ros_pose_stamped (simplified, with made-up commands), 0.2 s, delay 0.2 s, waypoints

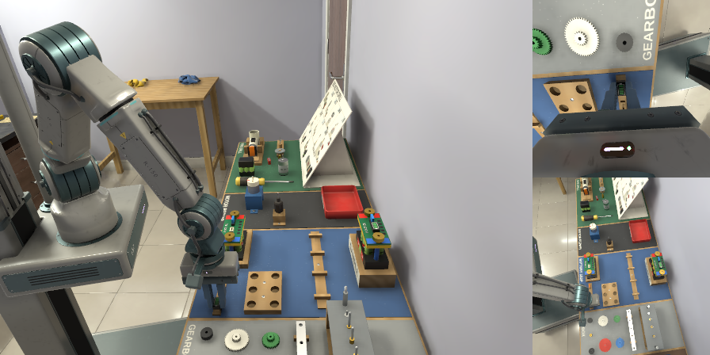R 383 -283 24, 0 0 -100, -98 20 0, 15. Base. Camera 439 -854 623, 11 87 -48, 99 -16 -6
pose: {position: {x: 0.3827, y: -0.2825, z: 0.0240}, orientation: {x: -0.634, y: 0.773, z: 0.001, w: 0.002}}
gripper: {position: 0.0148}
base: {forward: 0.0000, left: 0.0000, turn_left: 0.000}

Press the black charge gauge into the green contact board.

pose: {position: {x: 0.3828, y: -0.2823, z: 0.0248}, orientation: {x: -0.634, y: 0.773, z: 0.000, w: 0.003}}
gripper: {position: 0.0000}
base: {forward: -0.0001, left: 0.0000, turn_left: 0.000}
